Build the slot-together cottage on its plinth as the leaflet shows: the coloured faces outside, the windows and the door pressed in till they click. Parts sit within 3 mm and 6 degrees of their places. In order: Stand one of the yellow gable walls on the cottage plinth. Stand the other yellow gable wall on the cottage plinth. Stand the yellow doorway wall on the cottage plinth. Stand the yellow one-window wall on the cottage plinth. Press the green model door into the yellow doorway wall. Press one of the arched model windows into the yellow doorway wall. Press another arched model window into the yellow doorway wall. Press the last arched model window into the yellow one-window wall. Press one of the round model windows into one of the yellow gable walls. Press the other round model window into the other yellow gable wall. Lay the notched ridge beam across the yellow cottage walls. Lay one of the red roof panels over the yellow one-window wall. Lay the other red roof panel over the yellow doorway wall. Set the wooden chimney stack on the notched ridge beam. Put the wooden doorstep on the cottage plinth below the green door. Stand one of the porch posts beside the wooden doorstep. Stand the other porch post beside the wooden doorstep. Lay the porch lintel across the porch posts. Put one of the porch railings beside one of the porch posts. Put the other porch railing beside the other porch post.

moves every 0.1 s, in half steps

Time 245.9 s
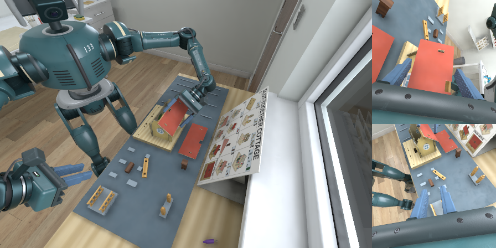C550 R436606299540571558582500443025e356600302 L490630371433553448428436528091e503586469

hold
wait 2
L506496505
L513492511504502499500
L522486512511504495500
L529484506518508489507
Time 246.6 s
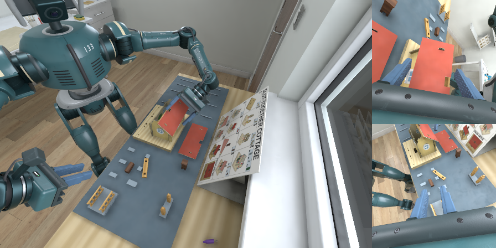C550 R436606299540571558582500443025e356600302 L493628373433557453427437527091e503585469

L532486497529514477500
L534492488540520466500
L533500478550526456500
L533508470554528449500e493440367
L534514465555528445500e478442359
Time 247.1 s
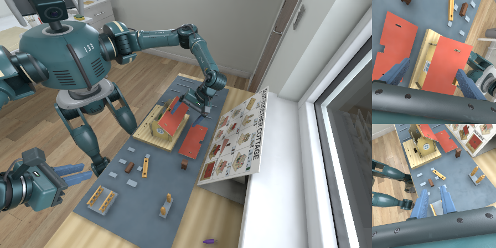C550 R436606299540571558582500443025e356600302 L501628368454589494413456521098e504574446

L536514467552528441500
L538518466549530438500
L536526465543528440500
L530544468535524448500
L524562476526520459500
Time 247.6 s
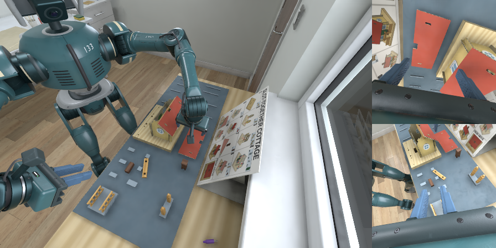C550 R436606299540571558582500443025e356600302 L509635360500594533405490531098e493568414

L516574485517514472500
L508574491510508483500
L503558497
L502538499
L500518500
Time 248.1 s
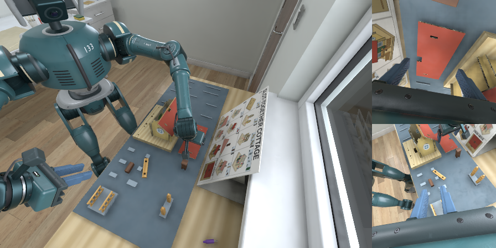C550 R436606299540571558582500443025e356600302 L512650358516590540407500536098e490576405

hold
L500500500
hold
L501504502
L504518505498500501500
L507532510496500501500e513518515
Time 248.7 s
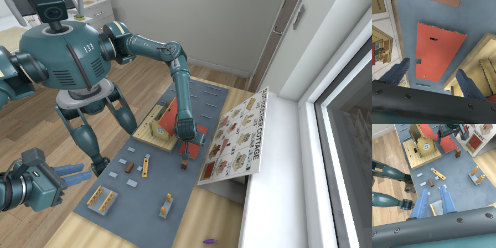C550 R436606299540571558582500443025e356600302 L512653359516591539407500536098e490577406

L508538514496500501500e516524518
L508536514
L505526509498500501500
L504514505
hold
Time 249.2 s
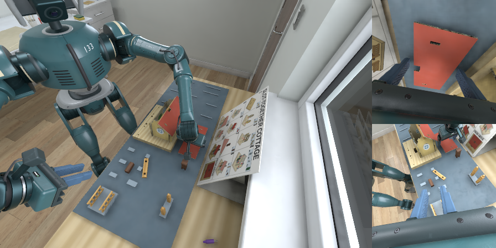C550 R436606299540571558582500443025e356600302 L514660361515591538407501536098e493582409

hold
L498500501500500500475
hold
hold
hold
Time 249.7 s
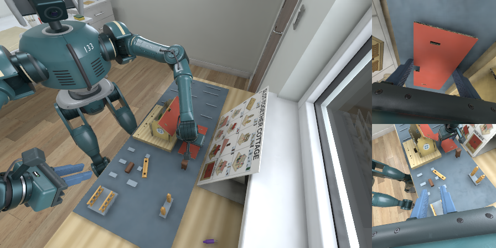C550 R436606299540571558582500443025e356600302 L514660361515591538407501536083e493581409

hold
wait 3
L500494500
L500486500
L500472500
L500458500
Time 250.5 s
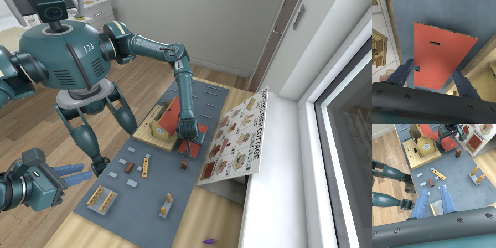C550 R436606299540571558582500443025e356600302 L514656361515591537407501536083e493580409

L496436501
L491418505499500496500
L484404509498500492500
L474398512497500490500
L464400519496500485500
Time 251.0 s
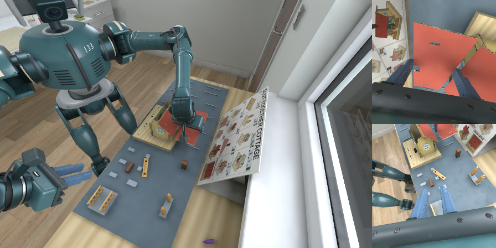C550 R436606299540571558582500443025e356600302 L509633363521591535407507537083e494567416

L451406525494500479500e491426540
L436418531490498474500
L423434537489498470500
L417460543488500466500
L413484544487500462500
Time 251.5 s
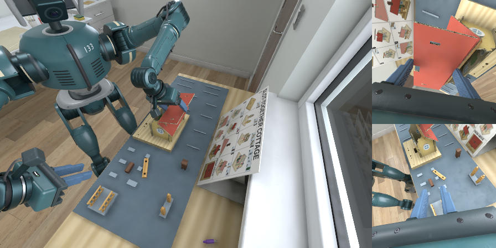C550 R436606299540571558582500443025e356600302 L491616373545585526413536534083e491549426

L410510542487498462500
L412530540488498464500e460472455
L425540534489500470500
L439542528491500476500
L460536520496500485500
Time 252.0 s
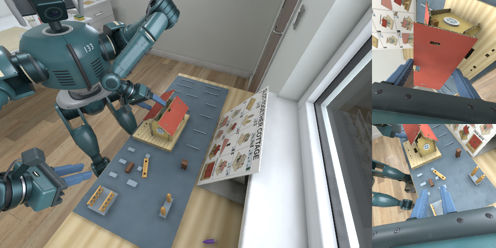C550 R436606299540571558582500443025e356600302 L471624382568571518427562529083e482544416

L479524512497500490500
L497518503
L506516498
hold
hold
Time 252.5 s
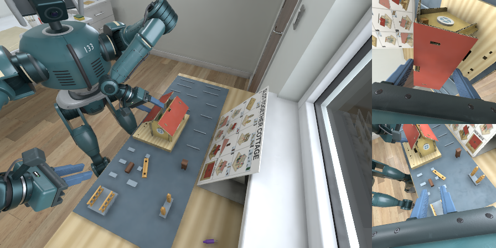C550 R436606299540571558582500443025e356600302 L471628383569570518428564528083e480546411

L500500500
hold
L502502499
L501506498498500499500
L501512498
L503512497498502499500
L505508496
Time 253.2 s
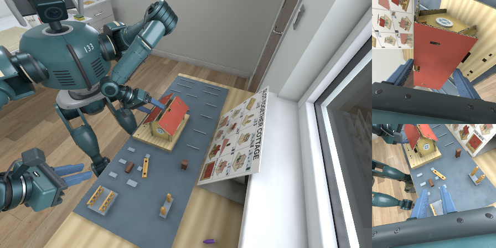C550 R436606299540571558582500443025e356600302 L471629382570570517429565527083e480547410

L505506496
hold
L502502499
hold
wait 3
L500502500
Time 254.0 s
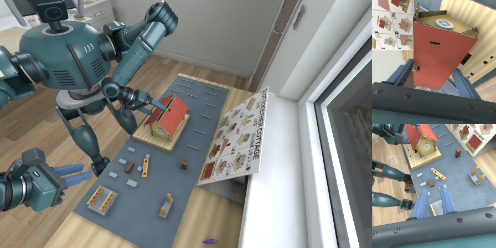C550 R436606299540571558582500443025e356600302 L472630382570570516429565527083e480547410

hold
L502504499
L504504499
L504506499
L504506499
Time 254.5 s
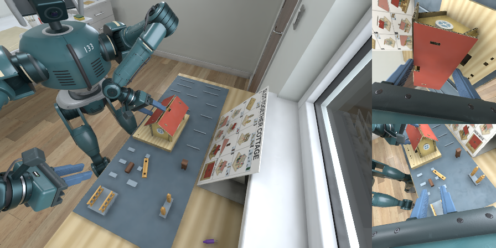C550 R436606299540571558582500443025e356600302 L472631382570570515429565527083e481548410

L504506499
L506508498
L500500500500500500500
hold
L498498501500500500500
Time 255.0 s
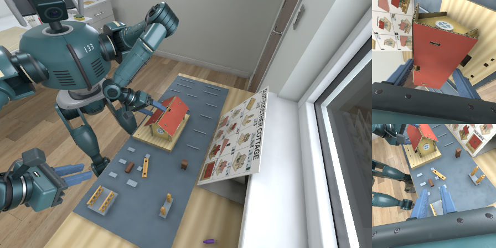C550 R436606299540571558582500443025e356600302 L473632381570569515429565527083e481548410

L501500502
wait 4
L502502499
L501504498
L503504497
hold
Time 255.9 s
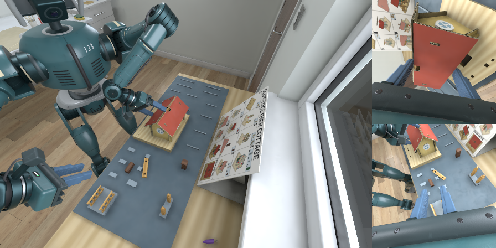C550 R436606299540571558582500443025e356600302 L473632381570569516429565527083e481548409

L501502498
L501502496
L501504496500500500500
L500504500
L502504501
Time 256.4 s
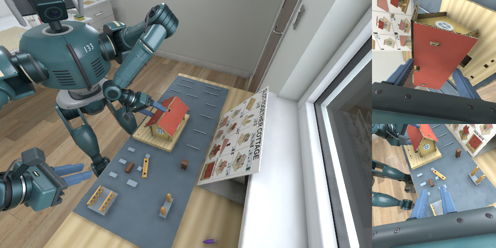C550 R436606299540571558582500443025e356600302 L473632381570569516429565527083e481549409

L503504503
L503502503
L503504503
hold
hold
L500500500
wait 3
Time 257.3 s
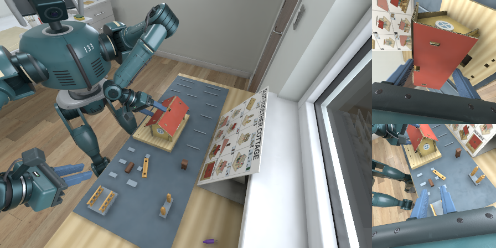C550 R436606299540571558582500443025e356600302 L473632381570569516429565527083e481549410

L500500500500500500514
L500500500500500500508
hold
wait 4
L496496499
L491490496
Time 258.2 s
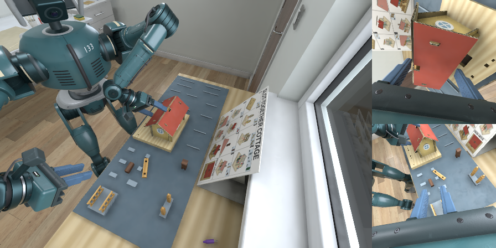C550 R436606299540571558582500443025e356600302 L473632381570569516429565527091e481548410

L488480489499496504500
L490468480498490507460
L501456468494478514460
L516450454491468519460
L535454440487458527461
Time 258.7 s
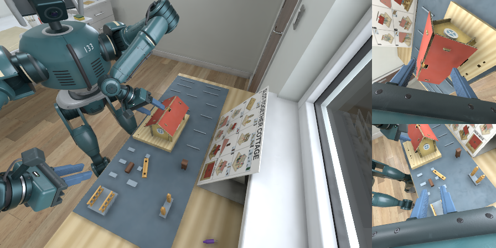C550 R436606299540571558582500443025e356600302 L473623375560576523420559514070e482546413

L548464430484450530500
L557482423480444531500
L560502418475444530500
L560528418472446527500
L559548416471446521500
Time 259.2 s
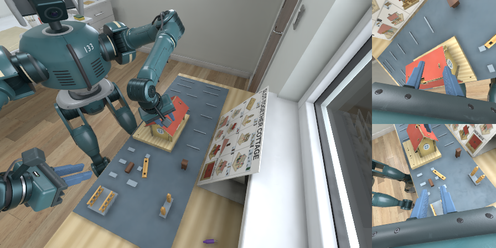C550 R436606299540571558582500443025e356600302 L487620354523594527413532463040e487555412

L559562416468446518500
L557566417467448516500
L554562426470454511500
L545552433473460508500
L533538449478470504500
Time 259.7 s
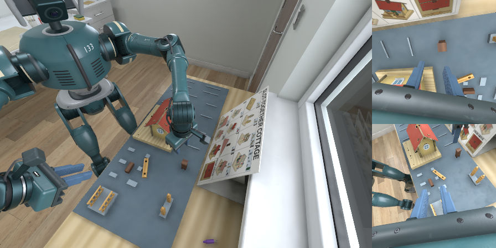C550 R436606299540571558582500443025e356600302 L500633336502600509433508426040e487571404

L522526467486480502500
L510514483492490500500
L504506493
hold
hold
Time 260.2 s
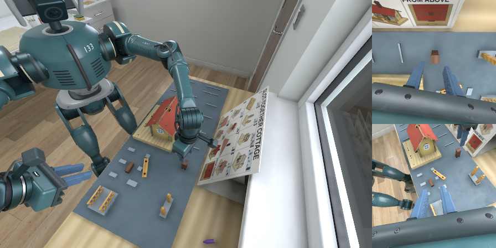C550 R436606299540571558582500443025e356600302 L504638330499600500444499417040e487575402

L498512499499490498500
L498524499499476498500
L498540499498470499500
L499548498498472499500e499510496
L500546500e498514494
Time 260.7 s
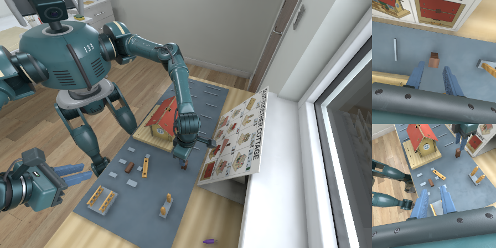C550 R436606299540571558582500443025e356600302 L504645329500600499460499408040e487577402

L499536498500494500500
L500524500
L500514500
hold
hold
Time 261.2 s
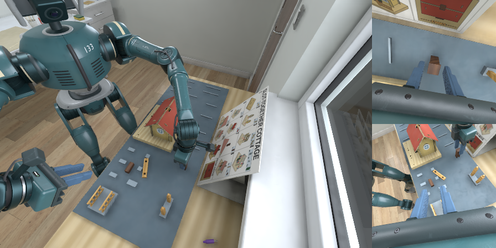C550 R436606299540571558582500443025e356600302 L504651329500600499463499407040e487580401

L499500498500500500474
hold
hold
hold
hold
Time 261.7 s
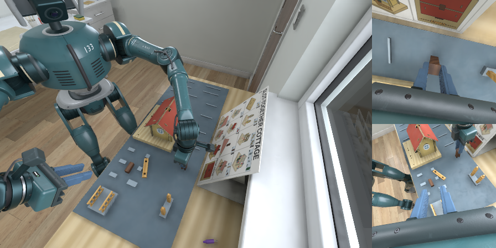C550 R436606299540571558582500443025e356600302 L504651329500600499463499407023e487580401

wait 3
L500494500
L501486502
L499472504
L496462507
L491448519502500499500
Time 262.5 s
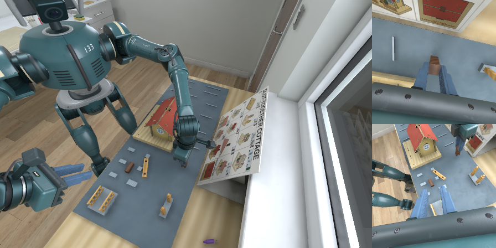C550 R436606299540571558582500443025e356600302 L504646330500600499462499407023e488577402

L487436535504500499500
L480426552506500498500
L473422566508498498500
L468422578508498498500
L466424585508500498500
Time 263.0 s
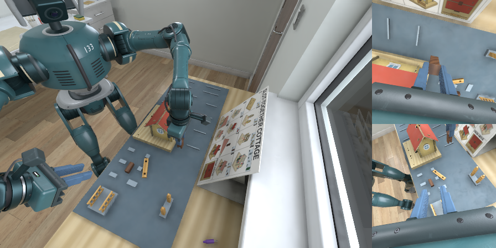C550 R436606299540571558582500443025e356600302 L498627344503600503463504407023e493562417

L463426590510500499500
L462432592510500499500
L461442595512498497500e502456572
L461452597512498497500e500462571
L463468588510500499500e500476565
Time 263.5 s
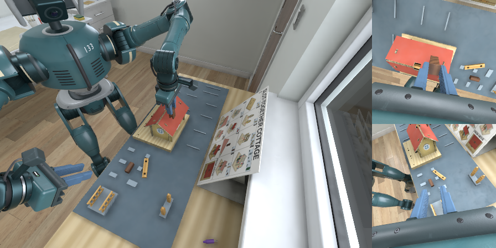C550 R436606299540571558582500443025e356600302 L488611368506599511464512408023e494550436

L471482573508500500500
L479496550
L486502531504498499500
L494510514504500499500
L499514504
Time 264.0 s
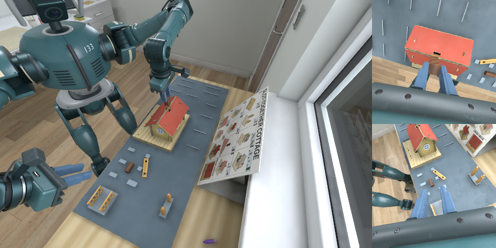C550 R436606299540571558582500443025e356600302 L483609381507599515464516408023e495549445

L500512500
L500506500
hold
hold
hold
L500504500498500501500
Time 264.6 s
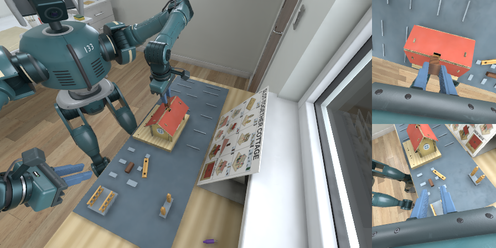C550 R436606299540571558582500443025e356600302 L483611381507599515464517408023e495549445

L499508498
L499512498496500501500
L501512498
L502510499
L500508500
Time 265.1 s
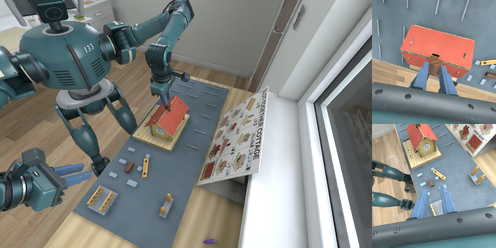C550 R436606299540571558582500443025e356600302 L483614380506599513464515408023e496551445

L500508500
L499506498
L499504496
L499502496498500501500
L499502498494500502500
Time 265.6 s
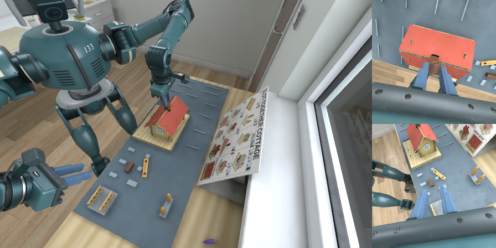C550 R436606299540571558582500443025e356600302 L483615380506599513464514408023e496551445

L501502502488500503500
L501504504485500506500
L504504505483500507500
L504506507483500507500
L504508507485500504500
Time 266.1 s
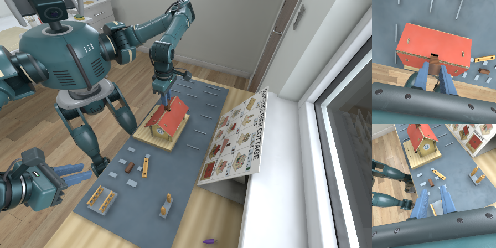C550 R436606299540571558582500443025e356600302 L483615381501600501463501407023e498554453

L504510505490500503500
L503514503
L500508500
L500506500
L500506500
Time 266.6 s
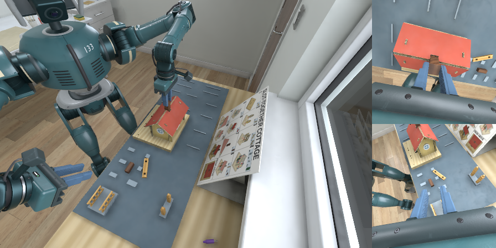C550 R436606299540571558582500443025e356600302 L483617381500600497463497407023e499556456

L500506500
L500504500
L500504500
L500506500
hold
L501506502
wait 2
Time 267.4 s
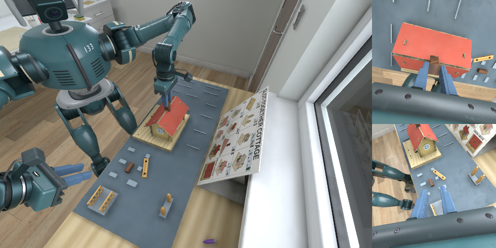C550 R436606299540571558582500443025e356600302 L483618382500600497463497407023e499557456

hold
L500500500500500500500
hold
hold
hold
L500502500500500500519
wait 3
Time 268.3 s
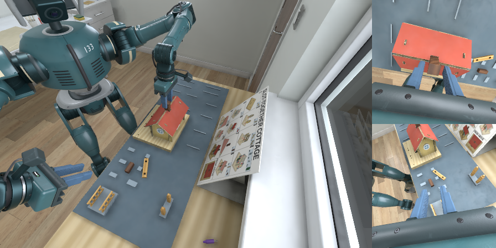C550 R436606299540571558582500443025e356600302 L483618382500600497463497407042e499557456

hold
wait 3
L500498500
L500492500
L500482500
L501472502
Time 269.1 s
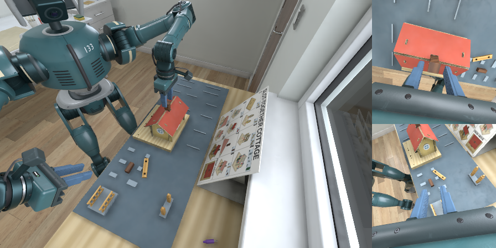C550 R436606299540571558582500443025e356600302 L483616382500600497463497407042e499556457

L501468502
L500470500
L500478500
L500488500
L500496500
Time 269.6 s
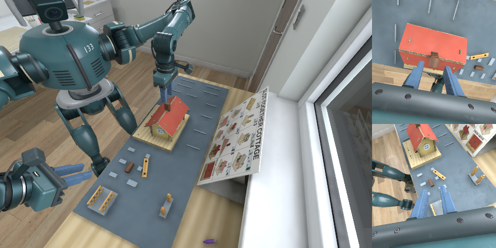C550 R436606299540571558582500443025e356600302 L483610382500600496463497407042e498555457

hold
hold
B500500502
B500500510
B500500524
B500500540
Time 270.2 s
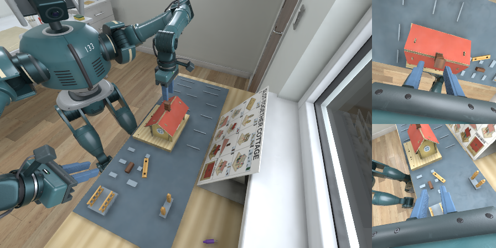C550 R442606301538571560585500447025e360600301 L485610387500600497468497405042e497555461

B500500554
B500500564
B500500571
B500500574
B500500573
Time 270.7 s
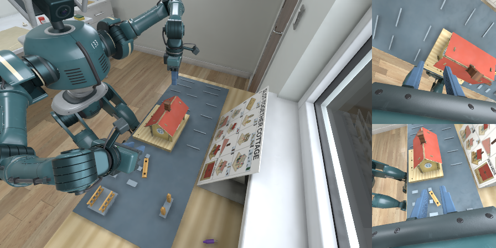C550 R469606321522571567595500469025e389600301 L491610415501600497492497400042e485555488

B500500569
B500500562
B500500551
B500500537
B500500522
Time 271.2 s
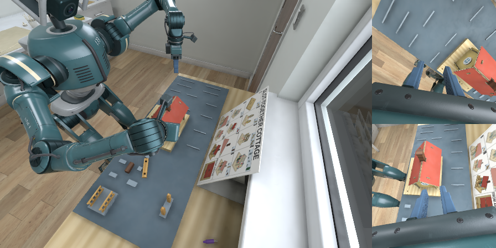C550 R487606341509571570599500488025e414600306 L490610436502600497511497401042e469555509

hold
hold
hold
hold
hold
